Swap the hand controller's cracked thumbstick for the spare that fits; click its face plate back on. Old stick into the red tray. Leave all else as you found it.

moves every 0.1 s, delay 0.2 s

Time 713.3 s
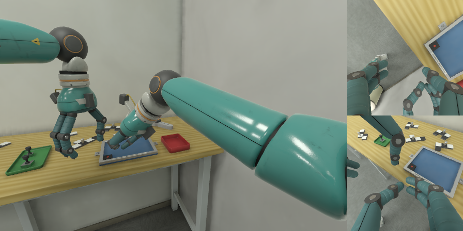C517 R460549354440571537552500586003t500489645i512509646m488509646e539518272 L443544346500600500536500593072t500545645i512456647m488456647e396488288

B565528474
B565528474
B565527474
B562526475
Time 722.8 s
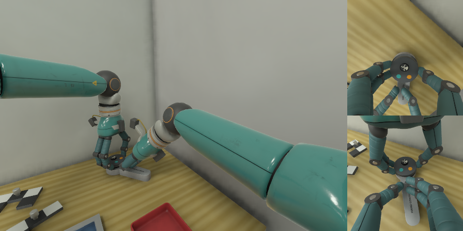C516 R466566346437570534546499589003t500489645i512509646m488509646e542522263 L455565354500600500539500592050t500534645i512466646m488466646e423496288

L500488501
L499492501
hold
Rm500517506
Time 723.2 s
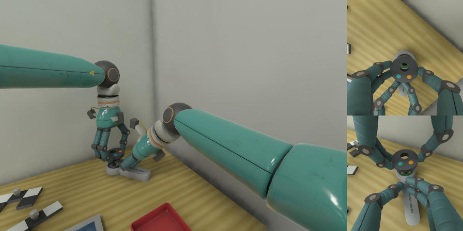C516 R466566346437570534546499589003t500489645i512509646m488509646e542522263 L455559354500600500539500592050t500534645i512466646m488466646e421494288

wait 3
L500502501
L500503501
hold
hold
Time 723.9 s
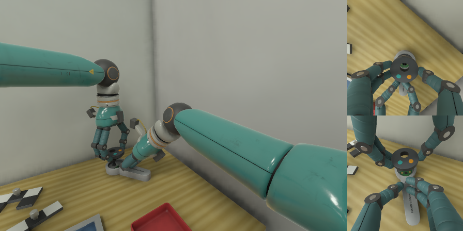C516 R466566346437570534546499589003t500489645i512509646m488509646e542522263 L455560354500600500539500592050t500534645i512466646m488466646e422494288

hold
L495501499t500476493i500518496m500518496
L489502496t500482496i500513498m500513498
Rm500518506 L480503491499500500500t500486497i500510498m500510498
L472504486t500489498i500508499m500508499
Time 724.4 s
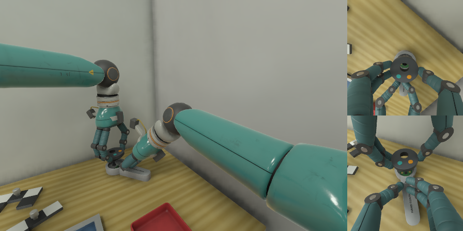C516 R466566346437570534546499589003t500489645i512509646m488509646e542522263 L454560354500600500539500592051t500534645i512466646m488466646e419494287

L466505483499500500500t500491499i500507499m500507499
L465506482498500500500t500492499i500506499m500506499
L470509484t500493499m500505499
L477513489t500493499i500505499
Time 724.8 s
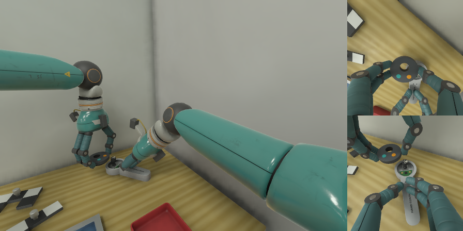C516 R466566346437570534546499589003t500489645i512509646m488509646e542522263 L441561347499600499539501592052t500535645i512465647m488466647e404495282

L487519495499500500500t500494499m500504499
L495523499i500504499
L499521500
L499514501
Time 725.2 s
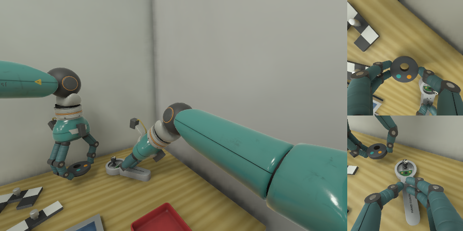C516 R466566346437570534546499589003t500489645i512510646m488509647e542522263 L433567343500600498539502592053t500535645i512465647m488465647e400498278

L500509501t500495500i500504500m500504500
L500507501
L500505501t500495499
hold
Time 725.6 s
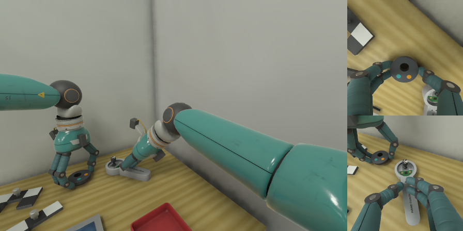C516 R466566346437570534546499589003t500489645i512509646m488509647e542522263 L433572343500600498539502592053t500535646i512465647m488465647e400500278

L499505501499500501500
hold
Rm500518505 Lt500496500
L499504500t500497500i500504500m500504500
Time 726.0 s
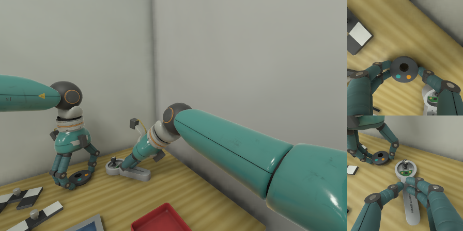C516 R466566346437570534546499589003t500489645i512509646m488510647e541522263 L433573343499600499539502592053t500534645i512464647m488464647e401500278

Lt500499500i500501500m500501500
L499503501t500501500i500499500m500499500
Lt500502500i500498500m500498500
Lt500503500i500497500m500497500
Rm500517506 L500502501t500505500i500496500m500496500
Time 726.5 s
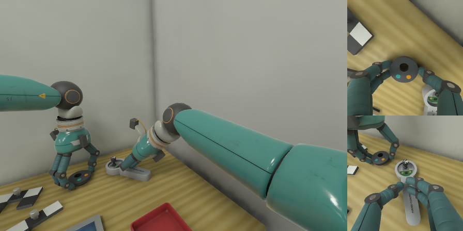C516 R466566346437570534546499589003t500489645i512509646m488510646e541523263 L433573343499600498539502592055t500535645i512462647m488463647e401500278

L500500501t500505500i500496500
L499496501t500505500i500498500m500498500
L499490501t500504500
L501482502t500502501
L503475503
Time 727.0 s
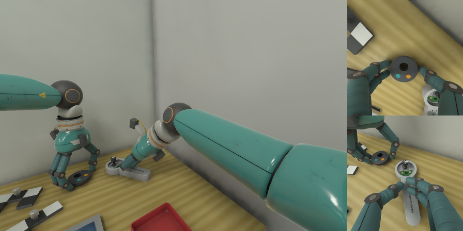C516 R466566346437570534546499589003t500489645i512510646m488510646e542523263 L433571343499600498539502592064t500540645i512459647m488460647e400498278

L508474507
L515481511500500499500
L526491518501500499500
L532500522
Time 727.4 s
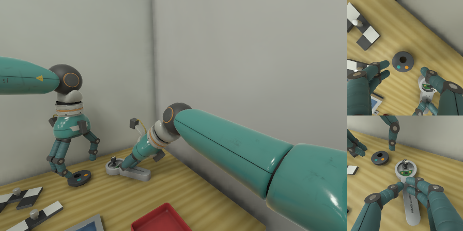C516 R466566346437570534546499589003t500489645i512509646m488510646e542522263 L436561344499600498539502592065t500542646i512459647m488460647e401494281

L532504522
L528504520501500500500
L519504514
L512503509
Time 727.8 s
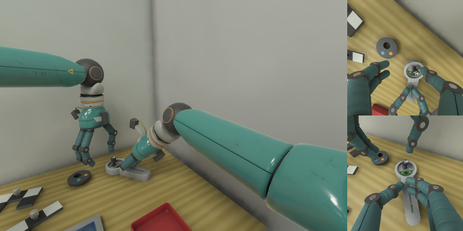C516 R466566346437570534546499589003t500489645i512509646m488510646e542522263 L449560352500600499539501592065t500542646i512459647m488460647e418493287

L505502505
hold
hold
hold
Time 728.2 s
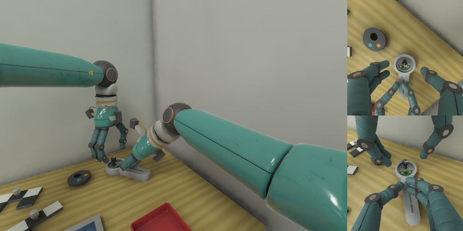C516 R466566346437570534546499589003t500489645i512509646m488510646e542522263 L454560355500600500539500592065t500542646i512459647m488460647e422493288

L499502501
Rm500517507
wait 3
L499505501t500496500i500504500m500504500
L499508501t500495500i500505500m500505500
Rm500518505 L499510501t500495500i500505500m500505500
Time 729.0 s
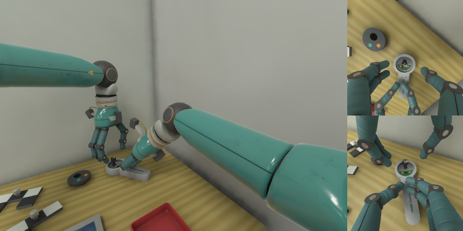C516 R466566346437570534546499589003t500489645i512509646m488509647e542522263 L453560355500600500539500592065t500542646i512459647m488460647e422494288

L499511502t500495500i500505500m500505500
L499512502t500495500i500505500m500505500
L500510501t500495500i500505500m500505500
Lt500494500i500505500m500505500
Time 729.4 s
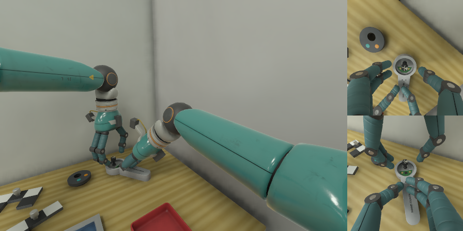C516 R466566346437570534546499589003t500489645i512509646m488509647e542522263 L453564355500600500539500592053t500535646i512465647m488465647e423495288

Lt500494500i500505500m500506500
Rm500518505 Lt500494500i500506500m500506500
Lt500494500i500506500m500506500
Lt500494500i500506500m500506500
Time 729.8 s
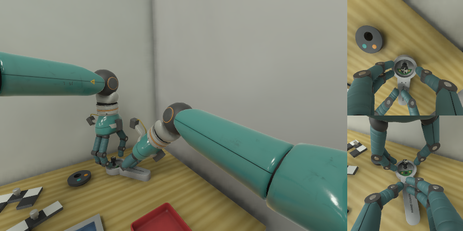C516 R466566346437570534546499589003t500489645i512509646m488509647e542522263 L453566355500600500539500592040t500529646i512471647m488472647e424496288

Lt500494500i500506500m500506500
Lt500494500i500506500m500506500
Lt500494500i500506500m500506500
Lt500494500i500506500m500506500
